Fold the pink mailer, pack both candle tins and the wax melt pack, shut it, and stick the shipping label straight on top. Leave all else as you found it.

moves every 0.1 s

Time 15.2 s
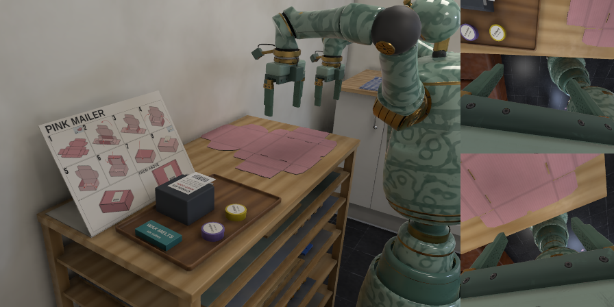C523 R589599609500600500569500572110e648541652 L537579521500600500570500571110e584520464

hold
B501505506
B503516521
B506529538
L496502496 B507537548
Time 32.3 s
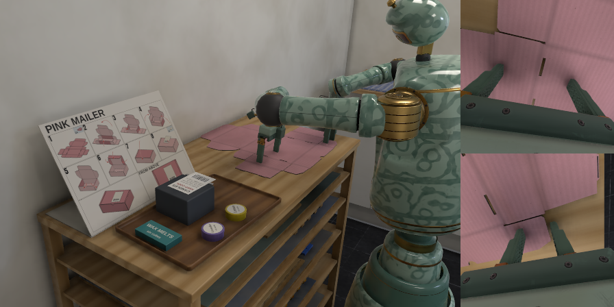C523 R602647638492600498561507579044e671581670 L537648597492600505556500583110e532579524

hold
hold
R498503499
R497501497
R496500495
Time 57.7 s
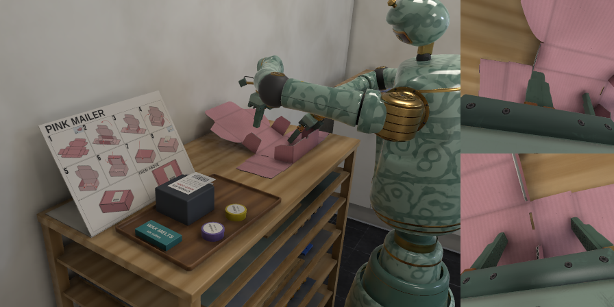C523 R570646644454583531555500583110e655589667 L523622606483598512556500583000e533566526

L453504531505499508500
L456509529505500507500
L471527520504500505500
L487544510
L496549503
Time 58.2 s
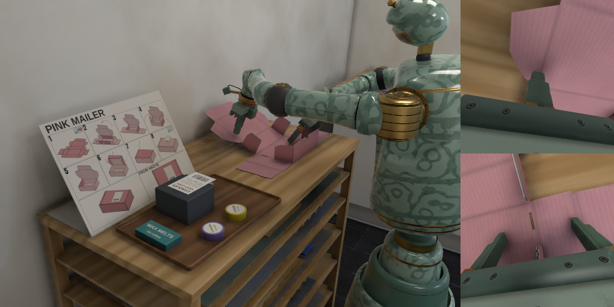C523 R570646644454583531555500583110e655589667 L508636616475595517555500584000e539576536

L501543500
L504520499
L505496498
L506485496
L507484495
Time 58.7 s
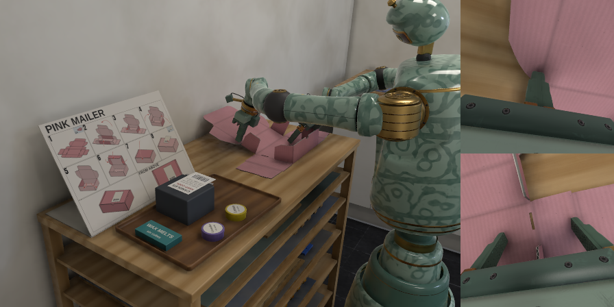C523 R570646644454583531555500583110e655589667 L511639614474595517555500584000e538580534

L508484494e493486492
L510485493
L514486492
L515488490
L517490489499500499500
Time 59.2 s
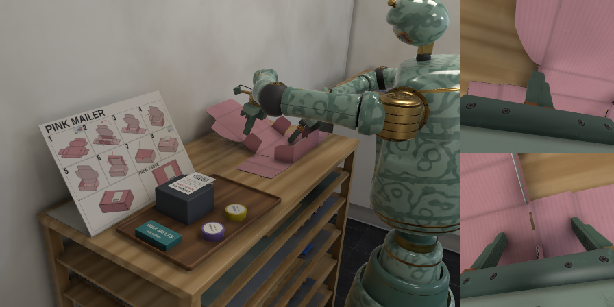C523 R570646644454583531555500583110e655589667 L518630609474595518555500584000e534573528

L518493488
L519496487498500498500
L521500487497500496500
L521504487495500494500
L521508487495500492500
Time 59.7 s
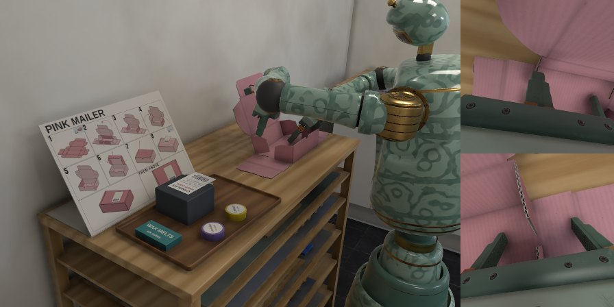C523 R570646644454583531555500583110e655589667 L530629602480597513555500584000e531570523

L519512487495500492500
L516515489495500493500
L509511494496500495500
L502506499
hold
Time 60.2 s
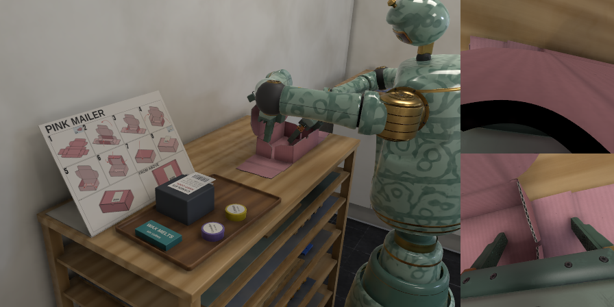C523 R570646644454583531555500583110e655589667 L535632598488599508555500584000e531571522

hold
R501511500499501499460
R501508500499501499460
R501505500499501499460
R500502500500500500460
R500502500500500500460 L500504502
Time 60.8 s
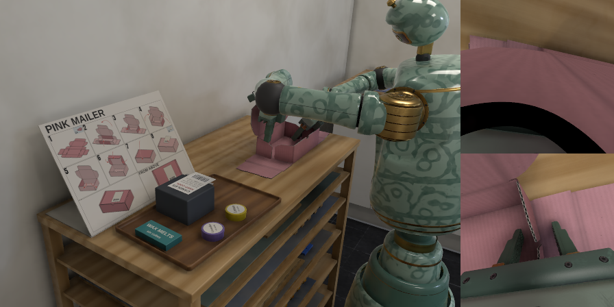C523 R570646644455584530555500583034e655589667 L536632598489599508555500584000e531571522

R500502500500501500460 L501504503
R500502500500501500470
hold
hold
L498493496504501502540
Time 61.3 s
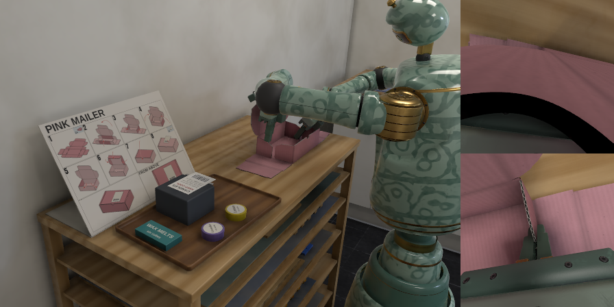C523 R570645644455584530555500583002e655588667 L536632598488599508555500583000e531571523

L497483489508502503540
R500502501 L494479481512502501540
L491483474513502499510
L486492468511502494500
L482499464509503489500
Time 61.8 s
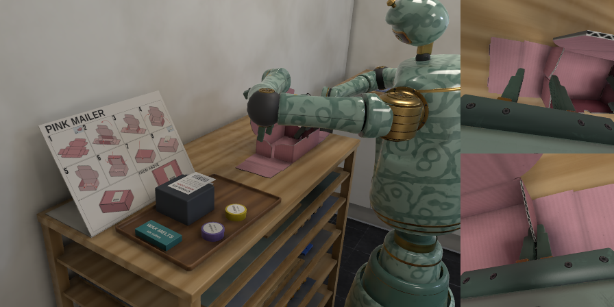C523 R570645644455584530556500583002e655588667 L531624584492595529558480579044e525571500

L480502462507503487500
L481502462507502487500
L481502462507502487500
R500502501500500501500 L480503462506503487500
R500502501495500504500 L481509467506502490500
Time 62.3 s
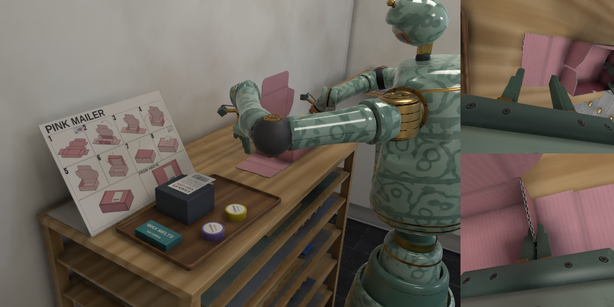C523 R570645644454584529555502583002e655588667 L519626563516589542553456572044e527578472

R500501501490500507500 L484515473505501493500
R501501502488501509500 L491516485502501496500
R501500502487501509500 L497515496
R501499501487500509500 L500515500501500500500
R501499501488500508500 L502514503
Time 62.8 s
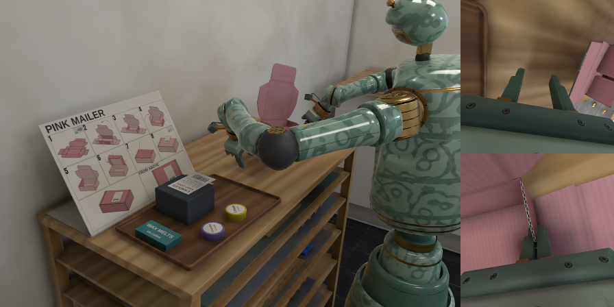C523 R570645645441580510553529579002e667589668 L516635557521586546552450570044e530583464

R501499501492500505500 L511509516
R501500500498500502500 L520505529
R500501500504500497500 L520502529501500499500
R499502499509500494500e482497500 L515499522502500498500
R499502498512500492500 L516487522504501497500
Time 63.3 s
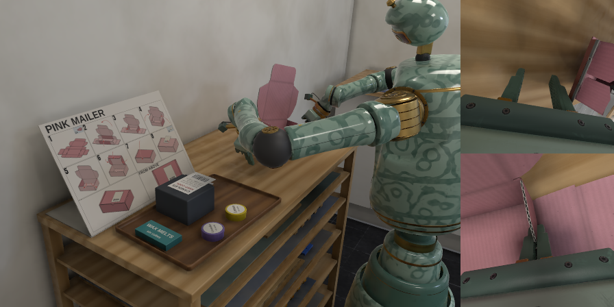C523 R570645645444582515555522581003e666589668 L525636570523585547551448569043e528586473

R499502497512500492500 L521474529506501497500
R500503498512500491500 L524475535506501496500
R501505499512500490500 L526482538505501496500
R500505499508500494500 L523493535504500498500
R500504500503500497500 L520502530
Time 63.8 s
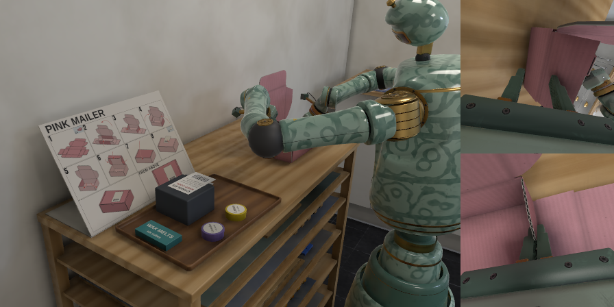C523 R570645644454583531556500583002e655588667 L537627589528579555548439563044e526586486

L516512523498500502500
L511518516494499505500
L505519508491498509500
L499516501490498513500e499486519
L496512498490498516500
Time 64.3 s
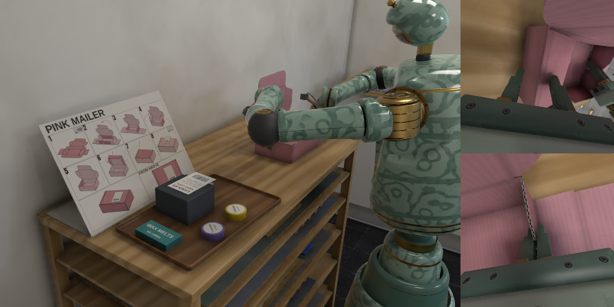C523 R570645644454583531556500583002e655588667 L541634595513589544555456571044e526584498

L495510498491497517500
L495510499491496518500
L495511499492496518500
L495510501495496518500
L495510502497496519500
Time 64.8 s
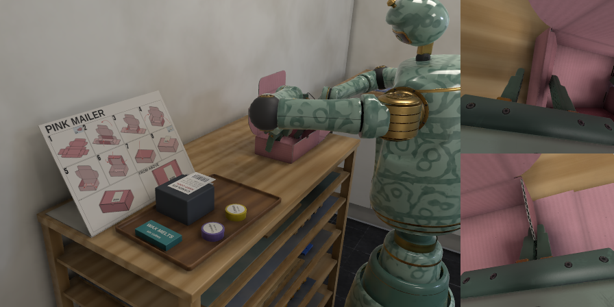C523 R570645644454583531556500583002e655588667 L540638596480592534559484579044e527577509

L495510502498495519500
L495510502500495519500
L494511502502496518500
L494510502504497516500
L496506501503498510500
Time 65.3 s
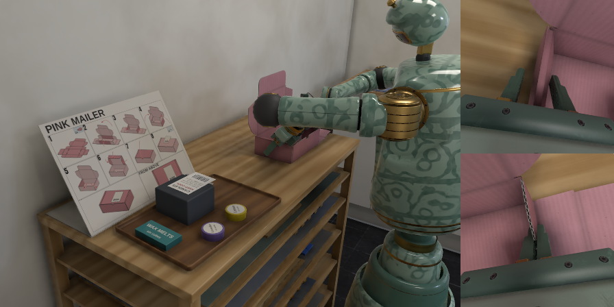C523 R570645644454583531556500583002e655588667 L538643598450579535556499583044e530578518

hold
hold
hold
L498502499499500500460
L498502499499500500460
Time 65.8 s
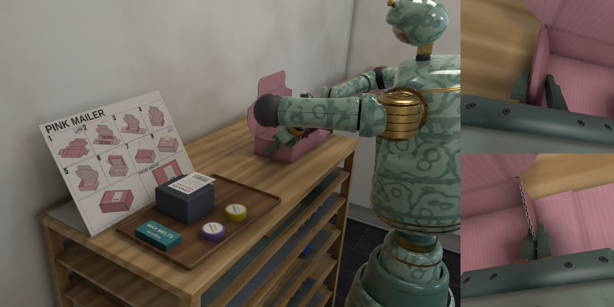C523 R570645644454584531556500583003e654588667 L538643598449579536556499583024e530579519

R501504502 L496502497499499500472
hold
hold
L500504500499500500500
hold
hold
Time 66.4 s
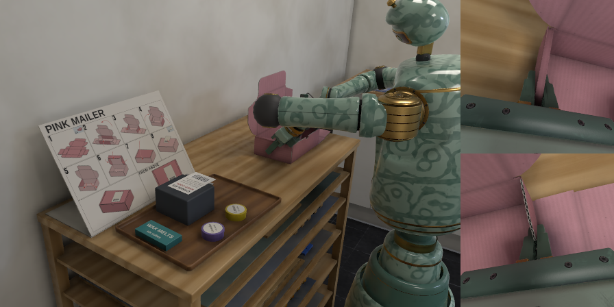C523 R570645644455584531556500583002e654588667 L537642597448578534555500583009e530579519

R501504502500500500540 L500503500500500499509
R501504502500500500540
R501503502500500500537 L500503501
hold
L500504500
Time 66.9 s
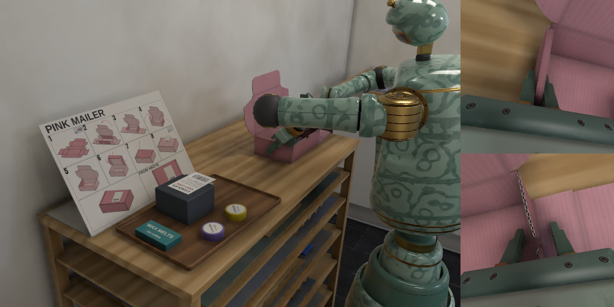C523 R570645644455584530556500583044e655588667 L537643597449578535556500583010e530579519

L500508500
L500511500
L500513500
R499503500 L500514500
L499513500500500501500
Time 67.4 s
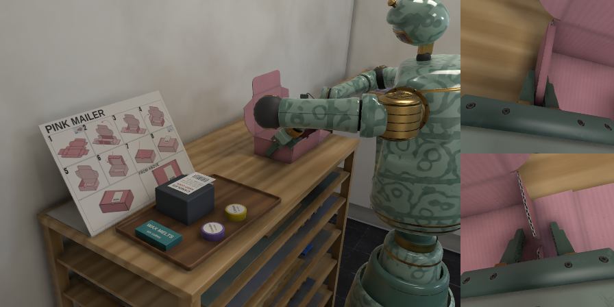C523 R570645644455584530556500583044e655588667 L538644597450580534555500583010e530580519

L499510501
L498505501
L498502501
hold
hold
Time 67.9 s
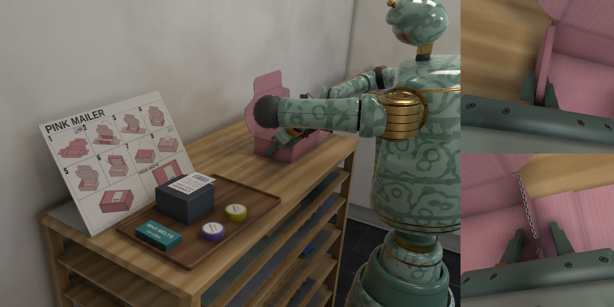C523 R570645644455584530556500583044e654588667 L538644597450580533556500583010e530580519

hold
R503485499 L499503501501500502490
R505468497
R506460496
R507462498499500500500
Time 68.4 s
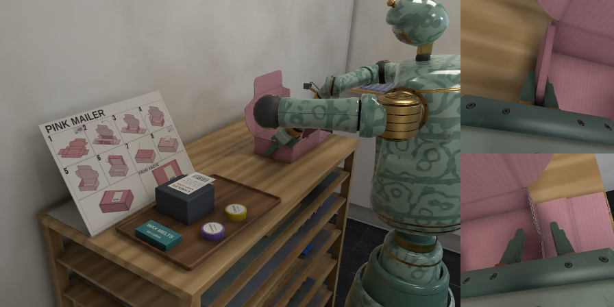C523 R572632643455584530556500583044e656583668 L538644597450580533556500583009e530580519

R511471509494498498500
R516481520489497497500
R519491526485497497500
R520498528484496497500
R520501529484496497500
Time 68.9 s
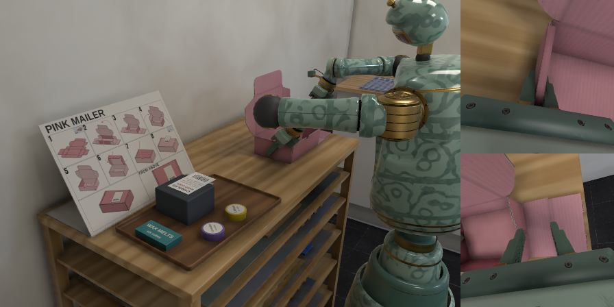C523 R581625653458590510552515584044e673577670 L538644597450580533556500583009e530580519

R519500530484496497500
R519500530484496496500
R520500530485496496500
R520499529485496497500
R521501528484496497500 L499503500502499501500
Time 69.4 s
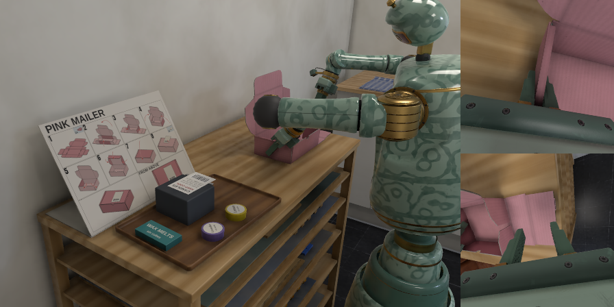C523 R593625671465590476547540579044e683577669 L538644597450580533556500583009e530580519

R520507528487497498500 L498503500507499498500
R517514526491498499500 L498502499512500494500
R510516515495499500500 L498502498514500493500
R503515504498499500500 L498501498514500493500e494510474
R500514499e499501500 L499500498513500493500
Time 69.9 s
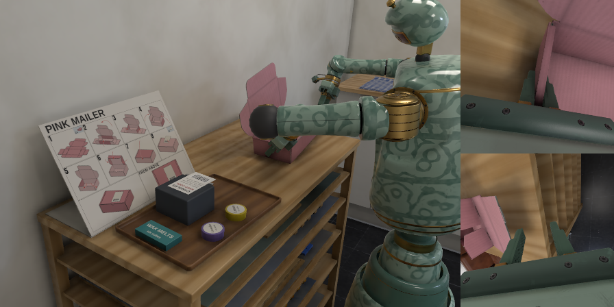C523 R599632680466587463544549575044e683580669 L537644597460577550554476581009e527583508

R498513497499500500500 L499500498512500493500
R489509484 L499500498508500496500
R481506470
R481503471500500501500 L500501500495500504500
R485499477499500502500 L500502501490500508500
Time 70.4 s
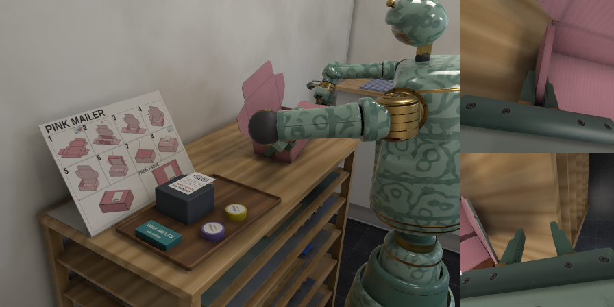C523 R591636669466586462544551574044e680581669 L537644597461576552553472580009e526585504

R485486476496500503500 L500502502488500509500
R480475470494499504500 L500503502488500510500
R476475465494499504500 L500503501488500510500
R474482462494499504500 L499504501489500510500
R477492465 L499503500493500507500
